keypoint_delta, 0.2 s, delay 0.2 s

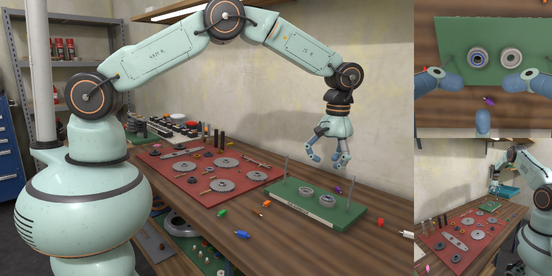R 364 293 682, 1 100 0, -15 0 99, 47, tips 0 -32 133, 27 16 132, -27 15 132. Base. Camera 1246, 0 30 95, 100 -1 0

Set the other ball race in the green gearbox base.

R429482550509500497489501502t500500500i500500500m500500500 B500500500
